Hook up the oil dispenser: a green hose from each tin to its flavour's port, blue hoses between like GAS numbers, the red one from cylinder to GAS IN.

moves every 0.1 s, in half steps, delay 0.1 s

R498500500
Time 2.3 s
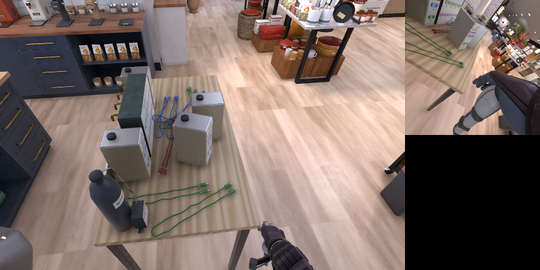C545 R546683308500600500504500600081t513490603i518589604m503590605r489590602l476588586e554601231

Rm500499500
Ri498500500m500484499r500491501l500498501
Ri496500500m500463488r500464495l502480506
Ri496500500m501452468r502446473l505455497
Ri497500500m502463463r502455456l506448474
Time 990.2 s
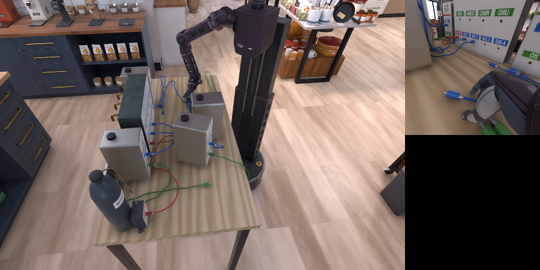C545 R478737557527582450414498449023t508512605i513559605m506537562r492533555l482533550e472640602

R453476489496518499500
R443476489494522499500t503505500
R432480487494528499500
R422484484493532497500
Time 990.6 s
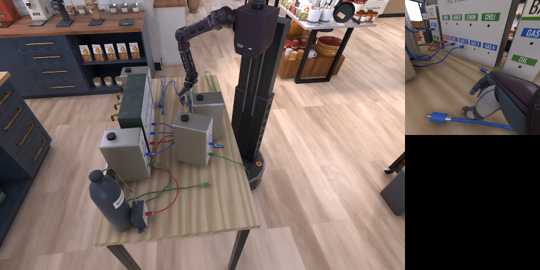C545 R468732555521580444408497461016t512519605i513559605m506537562r492533555l482533550e470636603

R419492483493532497500
R419498481494530499500
R423502482496526499500
R426504484496522499500
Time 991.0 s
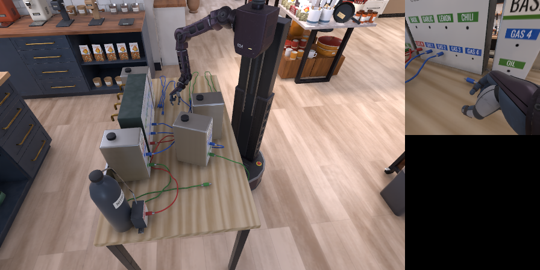C545 R451731551510577437402497482015t512520605i513559605m506537562r492533555l482533550e469636602

R434504486498516500500
R447504488498510500500
R460506491
R468506492
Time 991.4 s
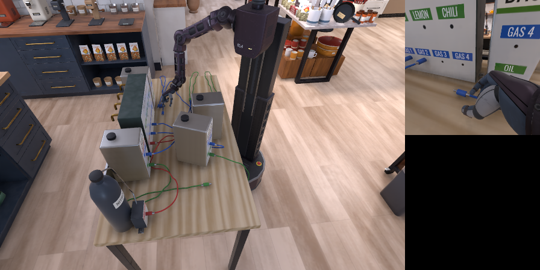C545 R438732549504575434400498492015t512520605i513559605m506537562r492533555l482533550e469638598

R477504494
R487502496
hold
R500500498
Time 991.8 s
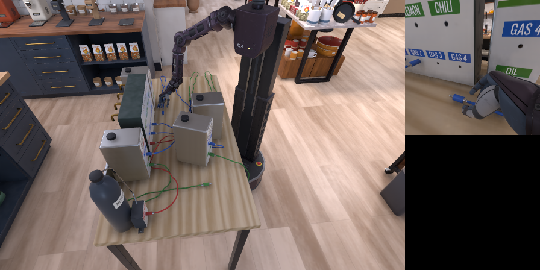C545 R433733548504575434400498492015t512520605i513559605m506537562r492533555l482533550e469640596

hold
hold
R502498500
hold
hold
R502498502
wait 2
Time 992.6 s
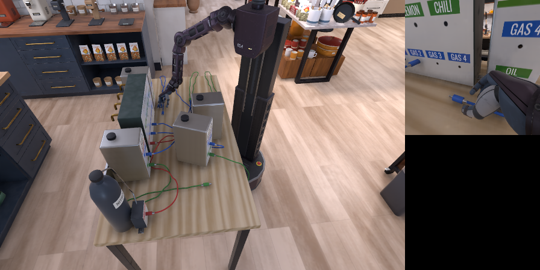C545 R433733548504575434400498492015t512520605i513559605m506537562r492533555l482533550e469640596

hold
R499502486
R495508473
R492516461500502502500e501520463
R492522461
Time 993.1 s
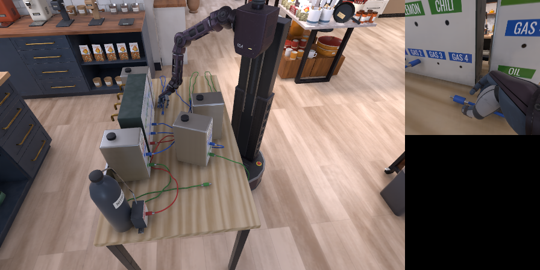C545 R432734546504575434400498492015t512520605i513559605m506537562r492533555l482533550e469641594

R494526471
R497526486
R501522496
R502516502
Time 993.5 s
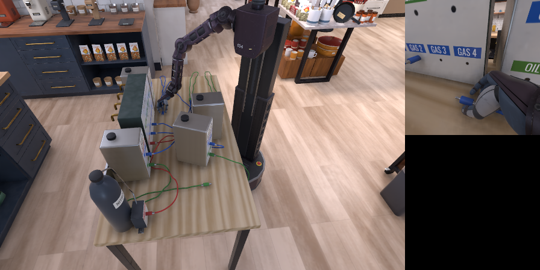C545 R431739540503575434400497492015t512520605i513559605m506537562r492533555l482533550e471646587

Rl499500501
Rt499505500i499497501
Rl499500501
Rt498505500i500496500
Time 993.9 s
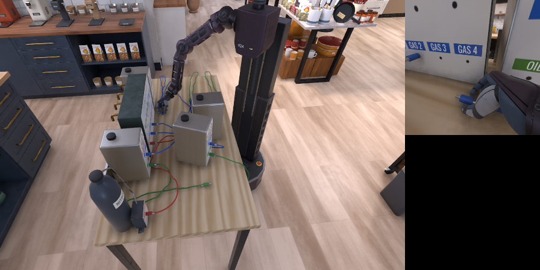C545 R431740540502576435400496492014t515521605i513559605m506537562r492533555l483533549e472648586

Rt498507499i501493499
Rt498507499i501493499
hold
Rt498501499i499500500
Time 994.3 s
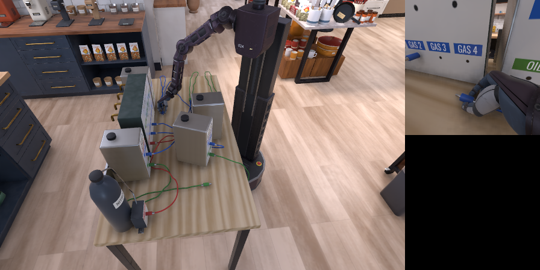C545 R431740540502576435400496492006t515526605i513552605m506537562r492533555l483533549e471648586

Rt499512496i502490496m500500499r500501499l499500500
Rt500523491i504479491m500500497r500500498l499500498
Rt502530486i506472486r500500497
Rm500500497l500500498
